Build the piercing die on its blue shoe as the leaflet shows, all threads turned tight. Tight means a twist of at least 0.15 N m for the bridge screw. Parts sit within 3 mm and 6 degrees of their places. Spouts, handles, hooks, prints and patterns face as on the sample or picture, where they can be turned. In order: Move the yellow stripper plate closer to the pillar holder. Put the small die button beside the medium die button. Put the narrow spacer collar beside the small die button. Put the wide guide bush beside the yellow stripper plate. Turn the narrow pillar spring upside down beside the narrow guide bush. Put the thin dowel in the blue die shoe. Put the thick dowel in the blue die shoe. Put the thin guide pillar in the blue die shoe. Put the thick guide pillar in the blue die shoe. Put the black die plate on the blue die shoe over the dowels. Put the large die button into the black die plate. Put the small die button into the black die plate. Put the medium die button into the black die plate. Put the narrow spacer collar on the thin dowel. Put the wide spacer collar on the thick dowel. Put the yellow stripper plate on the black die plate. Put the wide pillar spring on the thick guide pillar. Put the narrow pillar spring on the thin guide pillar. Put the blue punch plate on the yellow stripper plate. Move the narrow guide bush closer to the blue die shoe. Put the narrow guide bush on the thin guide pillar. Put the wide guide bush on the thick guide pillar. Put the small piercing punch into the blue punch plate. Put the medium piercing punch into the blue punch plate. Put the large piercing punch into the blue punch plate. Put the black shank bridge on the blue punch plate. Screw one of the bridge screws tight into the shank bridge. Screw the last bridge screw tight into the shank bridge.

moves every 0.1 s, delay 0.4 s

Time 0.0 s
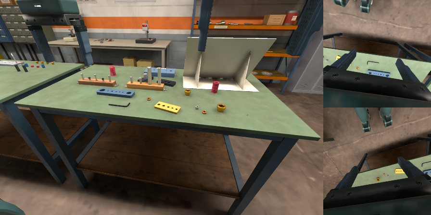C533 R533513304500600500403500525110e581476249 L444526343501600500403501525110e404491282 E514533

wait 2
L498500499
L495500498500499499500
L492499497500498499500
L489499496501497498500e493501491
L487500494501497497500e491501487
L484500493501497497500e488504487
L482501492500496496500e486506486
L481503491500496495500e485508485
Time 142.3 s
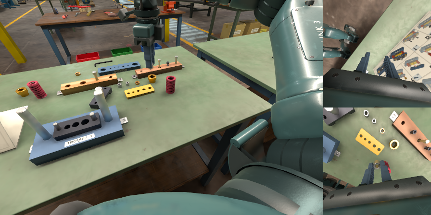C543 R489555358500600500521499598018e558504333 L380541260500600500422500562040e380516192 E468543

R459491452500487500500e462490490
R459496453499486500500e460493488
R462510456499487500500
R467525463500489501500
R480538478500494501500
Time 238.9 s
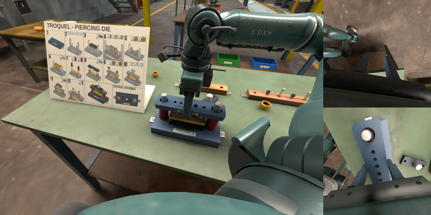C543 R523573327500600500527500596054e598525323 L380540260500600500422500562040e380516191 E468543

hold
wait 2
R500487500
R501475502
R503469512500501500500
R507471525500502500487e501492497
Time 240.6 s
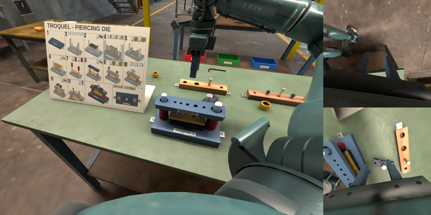C543 R533563367500600499536501593049e594524326 L380540260500600500422500562040e380516191 E468543

R512521548501503500500
R510524537501503499500
R505525523
R502522510
R501513503501500500500
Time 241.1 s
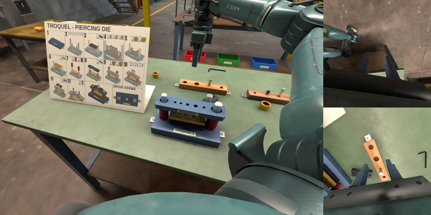C543 R541570397500600499542501591049e579523334 L380540260500600500422500562040e380516191 E468543

hold
hold
hold
hold
B501500501
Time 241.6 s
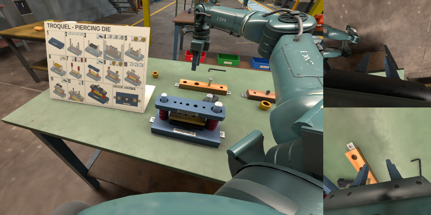C543 R543580405500600500544500590049e575527337 L380540260500600500422500562040e380516191 E468543

B505504511
B512511529
R497500500 B519517545
B523520551
B521518547
B515512534
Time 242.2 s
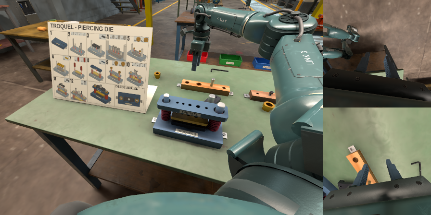C543 R543580406500600500544500590049e574527337 L379540260500600500422500562040e379516191 E468543

B506505515
hold
hold
hold
hold
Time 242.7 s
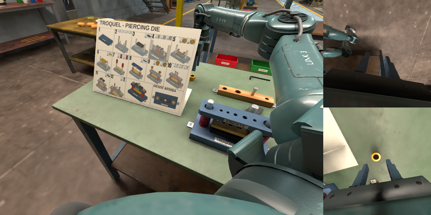C543 R543580405501600500544500590049e575527337 L380541260500600500422500562040e380516191 E468543

hold
hold
R497508500
R495516500
R496519500
R498516500
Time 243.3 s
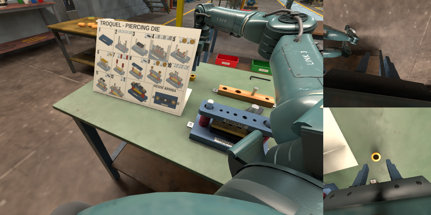C543 R543580405500600500544500590049e575527337 L380540260500600500422500562040e380516191 E468543

R499509500
hold
hold
hold
R501504500
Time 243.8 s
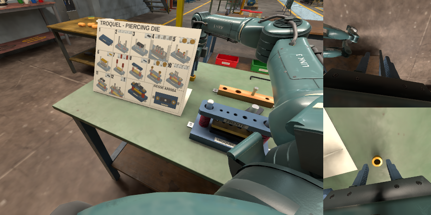C543 R542588405500600500544500590049e575530338 L380540260500600500422500562040e380516191 E468543

R501509500
R501512500
R501512500500500500473
R500508500
hold
hold
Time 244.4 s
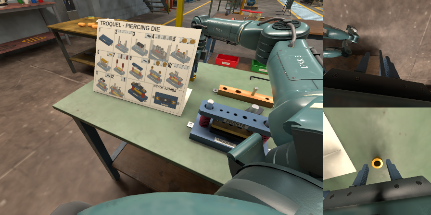C543 R542590405500600500544500590049e575531338 L380540260500600500422500562040e380516191 E468543

hold
hold
hold
hold
R500482500
